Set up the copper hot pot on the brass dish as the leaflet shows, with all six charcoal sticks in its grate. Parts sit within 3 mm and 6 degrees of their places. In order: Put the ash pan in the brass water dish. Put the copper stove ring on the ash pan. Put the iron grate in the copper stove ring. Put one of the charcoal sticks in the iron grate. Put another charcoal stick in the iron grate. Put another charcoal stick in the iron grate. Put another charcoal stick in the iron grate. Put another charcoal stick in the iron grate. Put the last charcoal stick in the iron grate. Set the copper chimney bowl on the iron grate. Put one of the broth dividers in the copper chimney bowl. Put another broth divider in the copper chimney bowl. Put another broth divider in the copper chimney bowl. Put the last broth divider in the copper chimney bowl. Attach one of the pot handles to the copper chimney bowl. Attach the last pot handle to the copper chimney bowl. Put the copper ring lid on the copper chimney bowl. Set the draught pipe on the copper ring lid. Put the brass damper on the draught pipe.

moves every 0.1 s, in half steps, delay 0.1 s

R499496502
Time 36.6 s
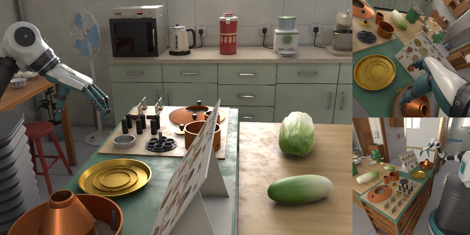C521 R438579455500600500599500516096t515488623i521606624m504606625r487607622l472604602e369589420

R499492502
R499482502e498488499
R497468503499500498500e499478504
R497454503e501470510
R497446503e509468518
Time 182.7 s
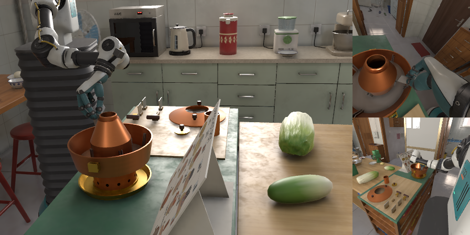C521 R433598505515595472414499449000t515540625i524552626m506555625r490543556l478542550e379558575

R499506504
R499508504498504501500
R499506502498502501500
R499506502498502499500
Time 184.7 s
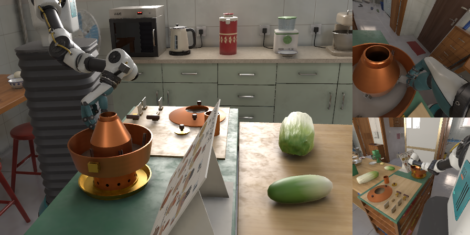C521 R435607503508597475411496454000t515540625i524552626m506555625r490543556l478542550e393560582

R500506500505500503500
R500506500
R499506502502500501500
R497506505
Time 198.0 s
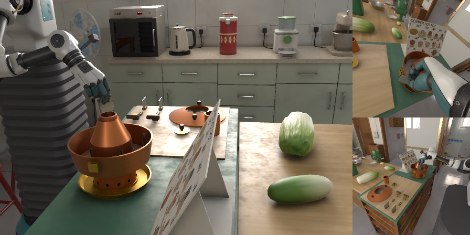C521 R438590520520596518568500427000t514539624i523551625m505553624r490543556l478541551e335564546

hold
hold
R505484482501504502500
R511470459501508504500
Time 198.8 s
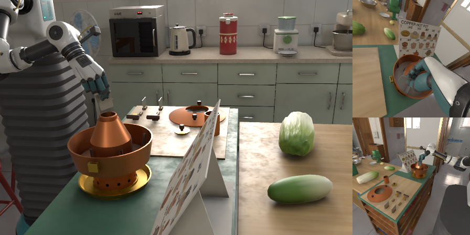C521 R441582507519597517563502422000t514539624i523551625m505553624r490543556l478541551e342561544

R478446394500512500500
R472454392499512498500
R464478394499512498500
R457504398501512496500
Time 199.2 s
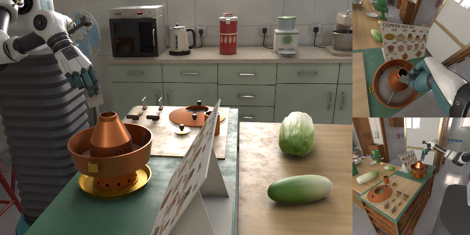C521 R437573486520597517556503417000t514539624i523551625m505553624r490543556l478541551e347552539

R455542415500510494500
R459574437500508492500
R465596464500506492500
R475598484500506494500
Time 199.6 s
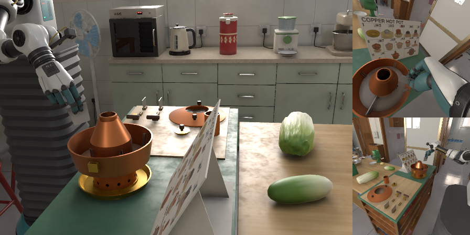C521 R430583470524596517552502414000t514539624i523551625m505553624r490543556l478541551e345548536

R485582498501504496500
R491562505
R495530505
hold
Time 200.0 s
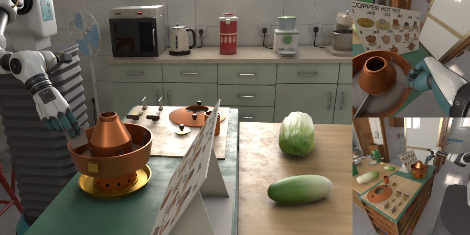C521 R427598469527595517550501413000t514539624i523551625m505553624r490543556l478541551e342553539

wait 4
R499494504
hold
Rt503515494m500495498
R499494502
hold
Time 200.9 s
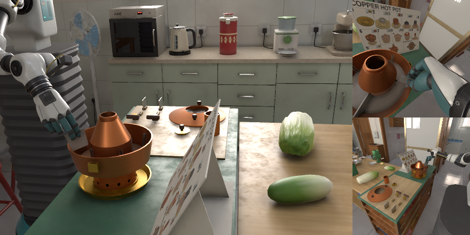C521 R427598469527595517550501413000t514539624i523551625m506553624r490543556l478541551e342553539

hold
R499498504499502498500
R499502504499504498500
R499506504
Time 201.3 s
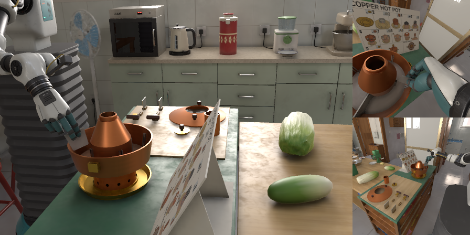C521 R427598469528595516549501413000t514539624i523551625m506554624r490543556l478541551e342553539

R499508504
R501508504499502498500
R501508504
R499506502501502496500
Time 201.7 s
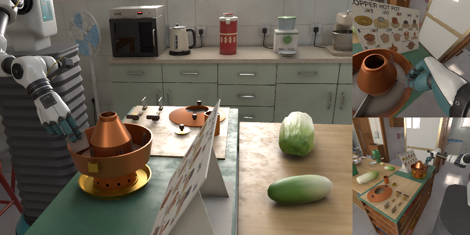C521 R427600469529594516548500412000t514539624i523551625m506554624r490543556l478541551e342555540

R497502503505500495500
R496500501506500492500
R496500501506500490500
R499502502
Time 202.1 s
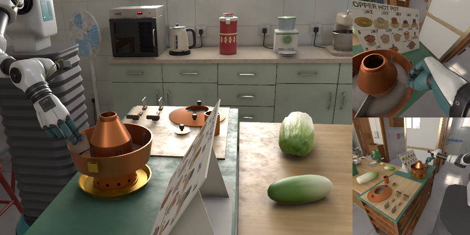C521 R427602469533593518548501412000t514539624i523551625m506554624r490543556l478541551e342555540

R502502506498500501500
R505504509496500507500
R507506509494500510500
R505506509494500510500
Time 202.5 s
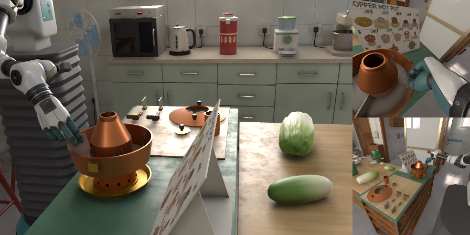C521 R428603469532593518547501412000t514539624i523551625m506554624r490543556l478541551e342555540

R504506507494500508500
R504506507494500508500t503515495m500493497
R504508505494500508500
R504508507494500508500
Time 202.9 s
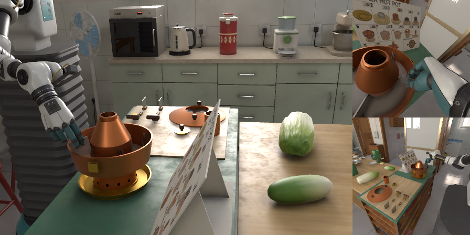C521 R429605470527595514547500412000t514539624i523551625m506553624r490543556l478541551e345558542

R502506506495500505500
R502508508495500505500
R502508506495500505500
R502508506495500505500
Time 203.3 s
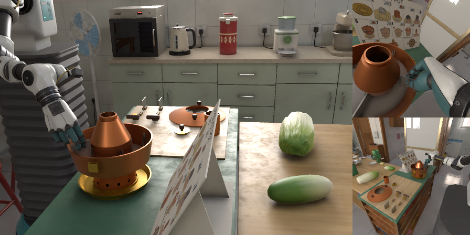C521 R429608471523597511548499412000t514539624i523551625m506553625r490543556l478541551e348559544

R502506506497500505500
R502506506497500505500
R501506504
R499508504
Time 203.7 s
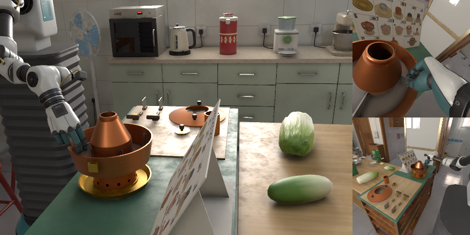C521 R430610471519598509548499412000t514539624i523551625m506553625r490543556l478541551e350561545

R499508504
R499508504
R499508502
R499506502
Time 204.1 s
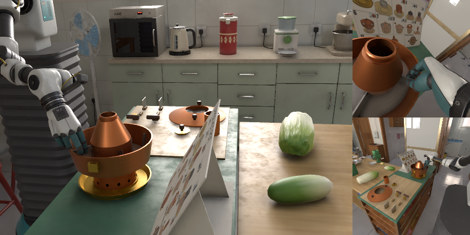C521 R430612471519598509548499412000t514539624i523551625m506553625r490543556l478541551e351561546

hold
hold
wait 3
R497496503i499491496m499493496
hold
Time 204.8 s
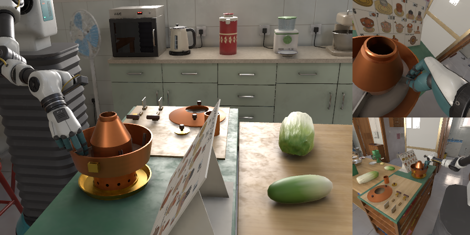C521 R430613471519598509548499412000t514539624i523551625m506553625r490543556l478541551e352562547

hold
hold
Rt502512496i497494498m500495498
R499494502t501504499i499498499m500498499
R499492502t500499500i500501500m500501500
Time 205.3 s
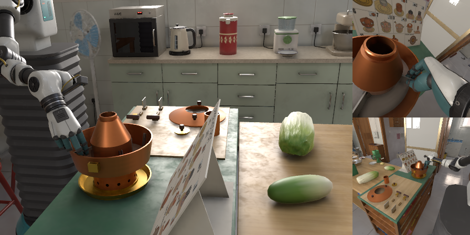C521 R430613471519598509548499412000t515539624i524551625m506553625r490543556l478541551e352562546

R499488502t500497500i501503500m500503500
R497472503t500495500i501506501m500505500
R497450505t500489499i500513499m500512500r500498504l500499502
R499424513t500492500i500512500m500509501l500498505
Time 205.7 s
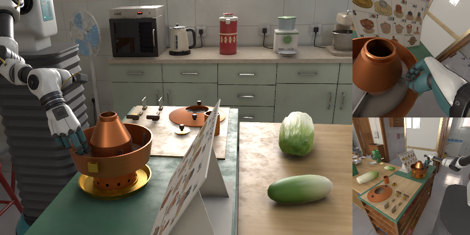C521 R430610471519598509547499412007t514535624i525556626m506557625r490543556l478541551e351561546

R503406524i499508500r500498507l500499504
R505394540m500502500r500500504
R509392556m500501500r500500504l501500502
R516404579
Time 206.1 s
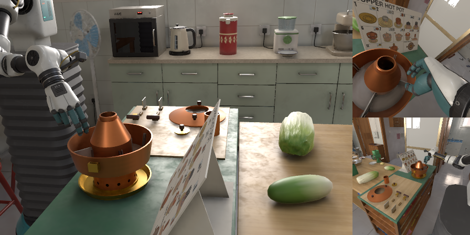C521 R430594475519598509547498412023t514528624i524566626m506565625r490541562l478540556e345557542

R521428598r500500502l500500502
R526466613r500500502l500500502
R529500619
R532530620r500499501
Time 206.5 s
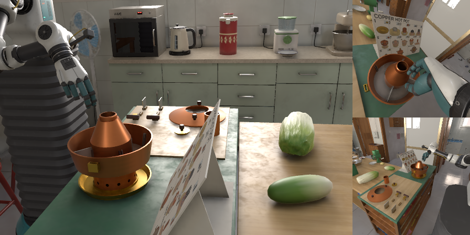C521 R434582493519598508547498412023t515528624i524566626m506566625r490541565l478540558e340556540

R532544616l500499501
R531552610
R529554604
R522546587l501500500
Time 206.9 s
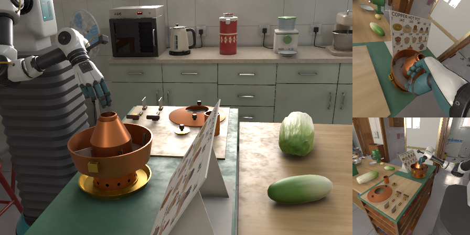C521 R440591515519598509547499412023t514528624i524566626m506566625r490540566l478539559e345571553

R516534566
R508516537
R502506516
hold
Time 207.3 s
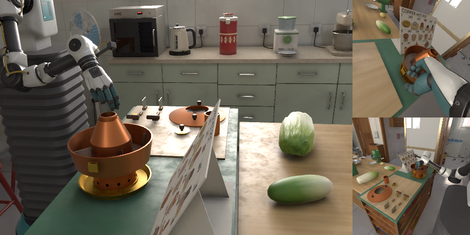C521 R443597526519598509547499412023t514528624i524566626m506566625r490540566l479539559e350580566

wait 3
R501496502
hold
hold
R501496502
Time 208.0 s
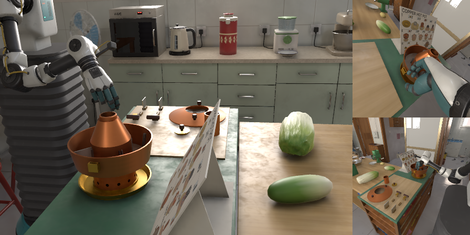C521 R443597526519598509548499412023t515528624i524566626m506566625r490540566l479539559e350580566

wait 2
B500501503
B501505513
B503511528
B504517543
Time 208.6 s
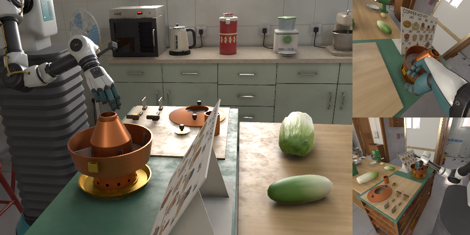C521 R445597527519598509549499413023t514528624i524566626m506566625r490540566l479539559e352580567

B505521556
B505525566
B505528573
R498498501 B505530577
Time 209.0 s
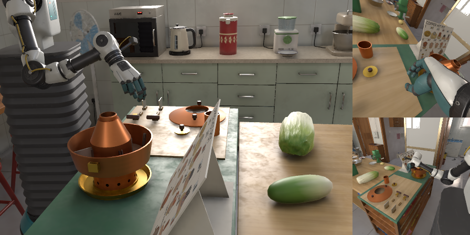C521 R466597552517598512561499421023t514528624i524566626m506566625r490540566l479539559e368580578

B506530578
B506528574
B505526568
B504523560
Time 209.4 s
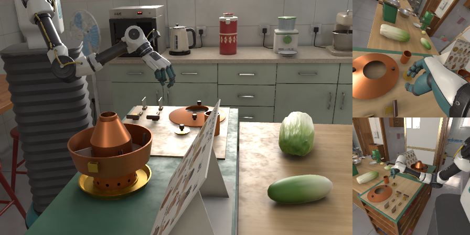C521 R489597594514598515577499436023t514528624i524566626m506566625r490540566l479539559e387580597

B503518548
B503513534
B502507519
hold
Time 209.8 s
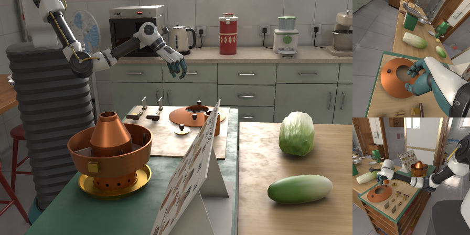C521 R499597624512598517585499448023t514528624i524566626m506566625r490540566l479539559e398580612

hold
hold
hold
hold
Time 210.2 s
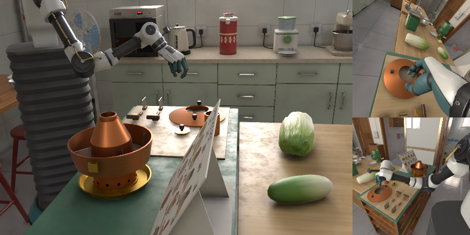C521 R499598625512598518586499448023t514528624i524566626m506566625r490540566l479539559e399580613

hold
hold
hold
hold
